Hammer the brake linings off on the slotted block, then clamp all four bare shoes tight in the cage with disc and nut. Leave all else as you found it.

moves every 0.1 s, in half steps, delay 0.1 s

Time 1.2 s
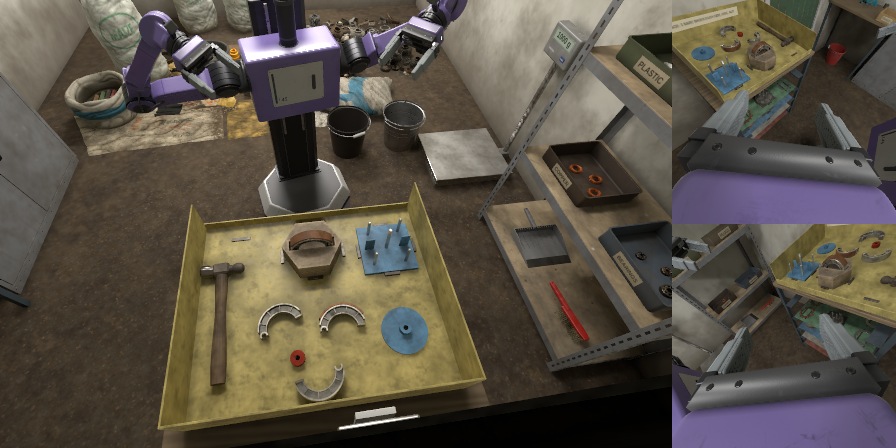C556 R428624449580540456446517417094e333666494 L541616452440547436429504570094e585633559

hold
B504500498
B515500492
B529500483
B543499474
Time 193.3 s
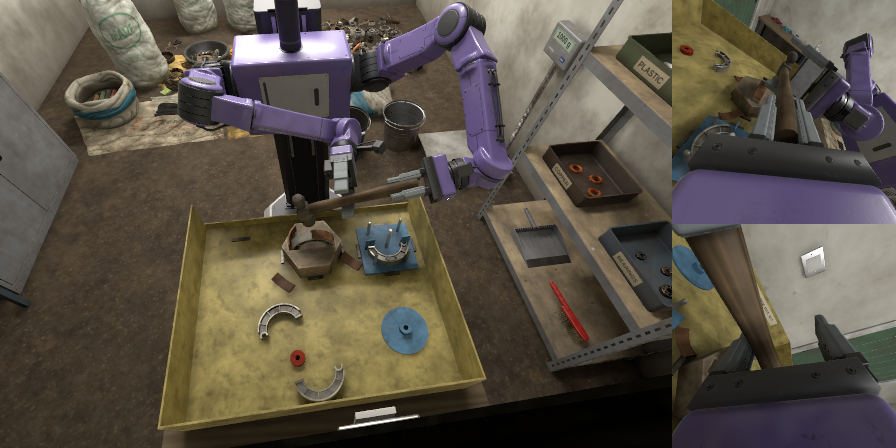C556 R506633356500503400481402497082e425607407 L531634368403520486479461590025e573589452

R498402484e483464515 L499400487496500500500
R497392480e483466515 L498392482
R496394481e486468514 L496394481495500502500
R497410486e491476512 L497412486495500502500
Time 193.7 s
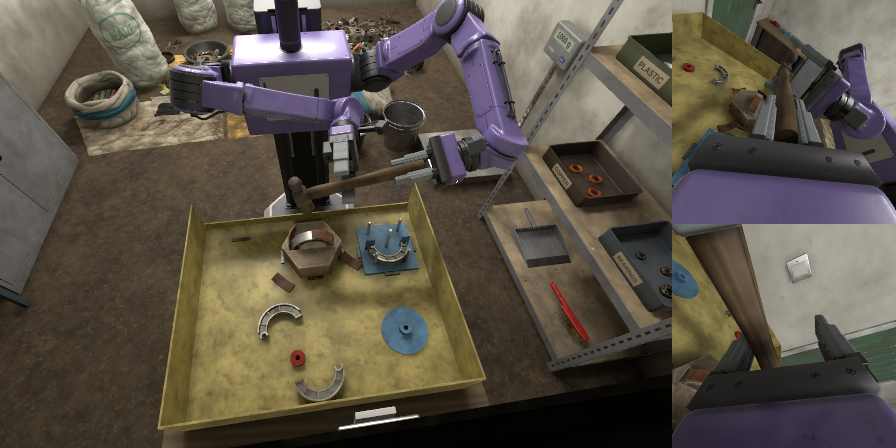C556 R506616354500503400481402497082e423601410 L531617365403521486478463590025e571586454

R500436489 L500436489
R500462494 L500464494497500503500
hold
L500494500
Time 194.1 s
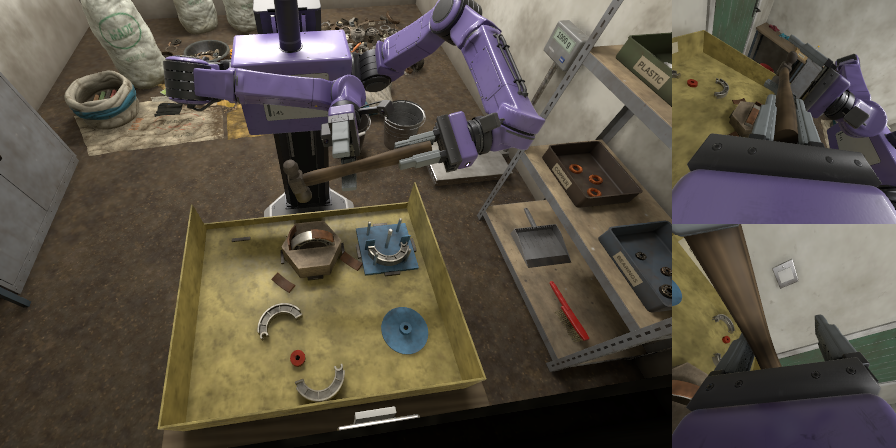C556 R506606352500503400482402497082e422598411 L531607363403521486479465591025e570586454

L499498502499500502500
L499498502
R499494502 L500496500500500506500
R504470495 L505492493497500529500
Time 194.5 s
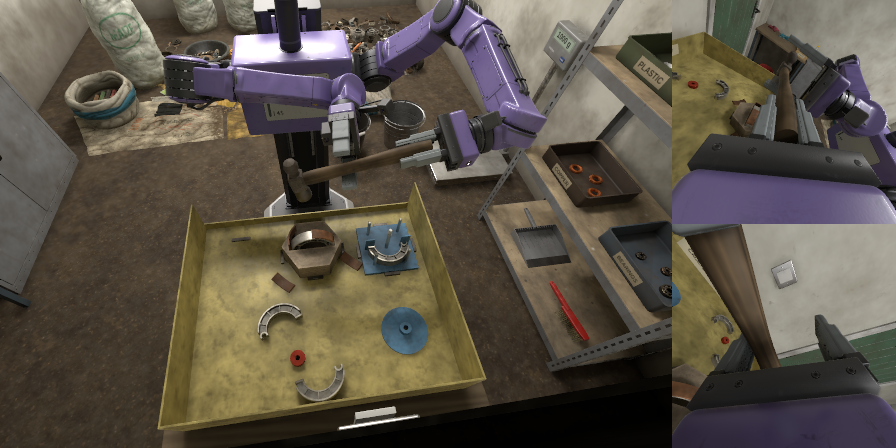C556 R506606352500502400481402497082e422598411 L531606363403521486479465591025e570586454

R509444488e509490510 L508488486496500554500
R514426482e512486513 L508488479494500575500
R514448482e512494507 L508508479495500569500
R510588487e511532483 L503604486502500511500e509540467
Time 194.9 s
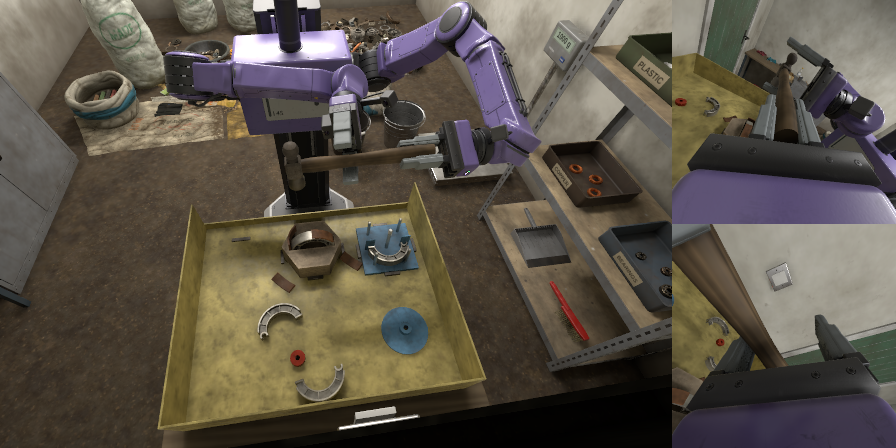C556 R507597349500503400482402497082e424596413 L532604361402489486491462592025e578596450

R504748495e519586456 L498714495510498446500e468504460
R501874498e540642442 L488798498518500398500e427478444
R499866502e556656455 L484786498517502397500e411478435
R500638506e521558485 L495608502507504464500e470498473
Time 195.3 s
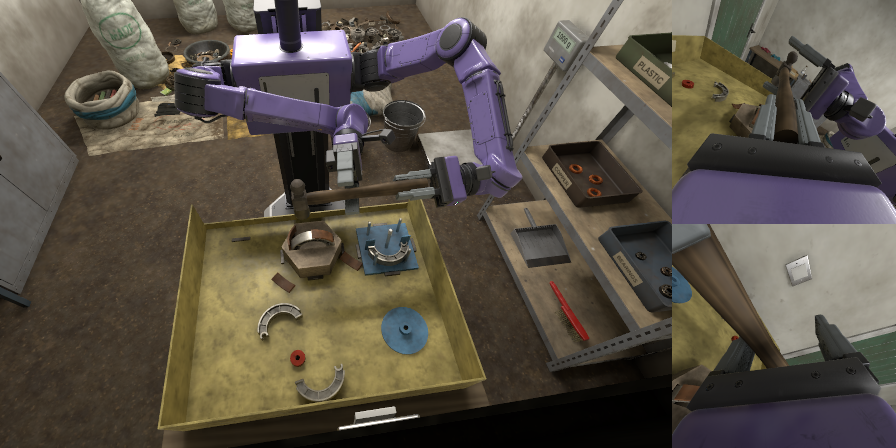C556 R508638347500502400482402498082e429616405 L532640359403520484477462590025e569595441

R500368506e476440517 L512402507494502536500e538514523
R502158507e451358543 L515242512486504587490e570518553
R501136515e463366556 L506212517482504596490e565520549
R496348509e484446524 L503388514494504538490e528512517
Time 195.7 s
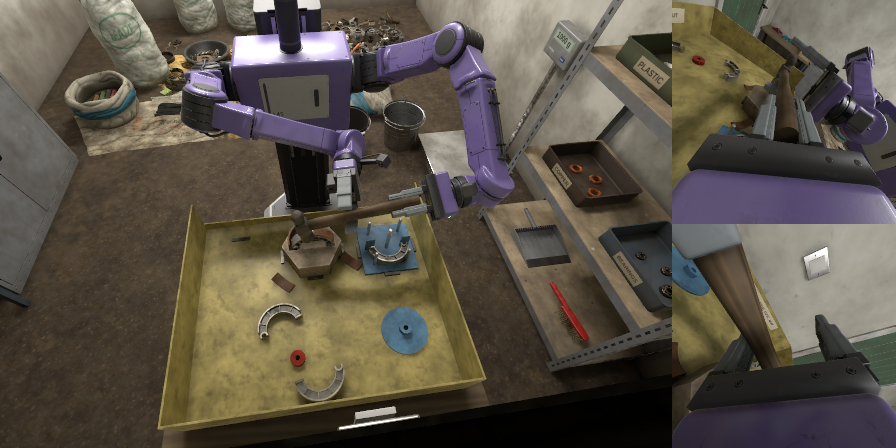C556 R508620347500503400482402497083e425601410 L532625358401499484485461591025e576597447

R497628501e512546479 L499602502506504464500e481496482
R500846489e539630449 L496766488517500408500e433480450
R502870490e554656455 L492780488517502401500e413480438
R499638502e521558485 L497602503505504465500e470496473
